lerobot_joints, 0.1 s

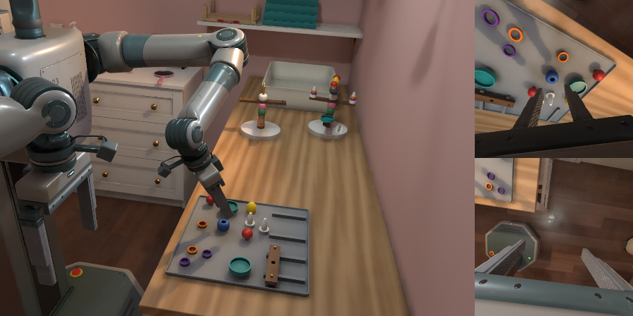R joints 104 85 -83 140 -73 102 -123, 343 -410 226, 0 0 -100, 0 -100 0, 128. L joints 99 2 -111 108 -104 87 143, 544 -23 76, 34 24 -91, -57 82 0, 48. Torso joints 632. Base. Camera 685 -894 698, -11 88 -47, 99 16 5
{"right_j1.pos": 103.6, "right_j2.pos": 85.4, "right_j3.pos": -82.9, "right_j4.pos": 140.2, "right_j5.pos": -73.3, "right_j6.pos": 102.2, "right_j7.pos": -123.3, "right_grip.pos": 100, "left_j1.pos": 98.7, "left_j2.pos": 2.3, "left_j3.pos": -111.3, "left_j4.pos": 108.5, "left_j5.pos": -104.2, "left_j6.pos": 86.9, "left_j7.pos": 142.5, "left_grip.pos": 37, "t1.pos": 631.9, "forward.pos": 0.0, "left.pos": 0.0, "turn_left.pos": 0.0}

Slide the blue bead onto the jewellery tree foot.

{"right_j1.pos": 103.6, "right_j2.pos": 85.4, "right_j3.pos": -82.9, "right_j4.pos": 140.2, "right_j5.pos": -73.3, "right_j6.pos": 102.2, "right_j7.pos": -123.3, "right_grip.pos": 100, "left_j1.pos": 96.8, "left_j2.pos": 2.1, "left_j3.pos": -112.8, "left_j4.pos": 108.0, "left_j5.pos": -106.8, "left_j6.pos": 85.8, "left_j7.pos": 143.5, "left_grip.pos": 37, "t1.pos": 631.8, "forward.pos": -0.1, "left.pos": -0.1, "turn_left.pos": 0.0}
